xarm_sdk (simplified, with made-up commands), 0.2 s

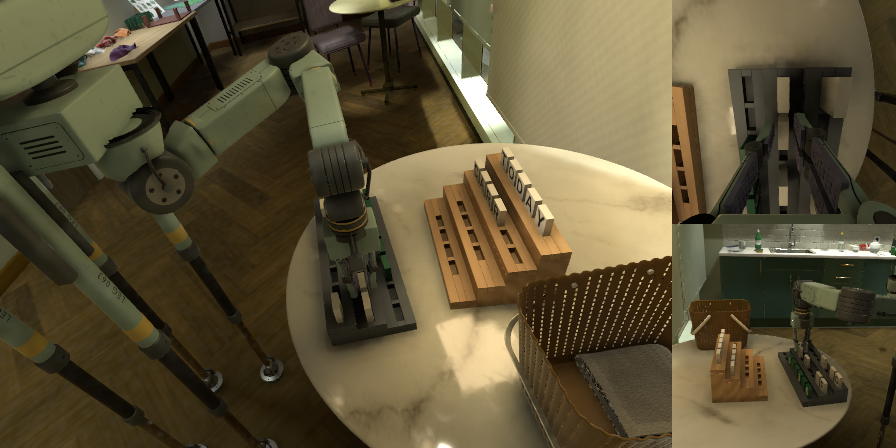R 566 -145 824, 0 0 -100, -100 -5 0, 24. Base. Camera 596 -577 1346, -9 75 -65, 98 -6 -19
arm.set_servo_cartesian([565.6, -145.1, 824.0, 179.8, 0.1, -87.2])
arm.set_gripper_position(172)
base.move(0.0, 0.0, 0.0)

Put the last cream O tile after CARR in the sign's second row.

arm.set_servo_cartesian([565.6, -145.0, 824.1, 179.8, 0.0, -87.3])
arm.set_gripper_position(2)
